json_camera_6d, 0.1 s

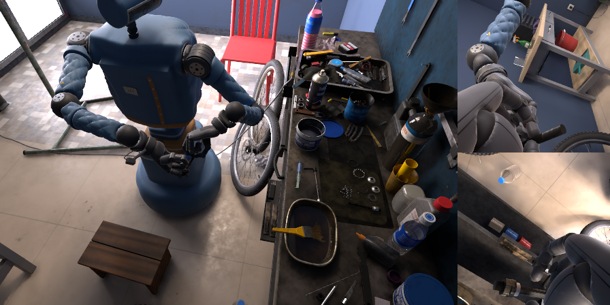R -132 47 960, 98 14 -11, 1 56 83, 12, tips 17 26 108, 26 66 109, 6 44 75, -13 40 66. L -126 18 1018, -24 93 28, 94 16 29, 0, tips 16 -36 107, 24 -52 109, 6 -45 63, -14 -43 56. Camera 876, 0 -65 -76
{"right": {"position": [-0.132, 0.047, 0.960], "rotation": [-0.177, 0.814, -0.553, 0.012, 0.564, 0.826], "gripper": 0.012, "thumb": [0.017, 0.026, 0.108], "index": [0.026, 0.066, 0.109], "middle": [0.006, 0.044, 0.075], "ring": [-0.013, 0.040, 0.066]}, "left": {"position": [-0.126, 0.018, 1.018], "rotation": [-0.223, -0.332, 0.916, 0.945, 0.158, 0.287], "gripper": 0.000, "thumb": [0.016, -0.036, 0.107], "index": [0.024, -0.052, 0.109], "middle": [0.006, -0.045, 0.063], "ring": [-0.014, -0.043, 0.056]}}

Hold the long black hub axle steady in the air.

{"right": {"position": [-0.133, 0.047, 0.960], "rotation": [-0.177, 0.814, -0.553, 0.012, 0.564, 0.826], "gripper": 0.007, "thumb": [0.017, 0.031, 0.108], "index": [0.026, 0.062, 0.109], "middle": [0.006, 0.044, 0.075], "ring": [-0.013, 0.040, 0.067]}, "left": {"position": [-0.126, 0.018, 1.018], "rotation": [-0.223, -0.331, 0.917, 0.944, 0.159, 0.288], "gripper": 0.000, "thumb": [0.021, -0.050, 0.102], "index": [0.023, -0.034, 0.093], "middle": [0.006, -0.045, 0.063], "ring": [-0.013, -0.043, 0.056]}}
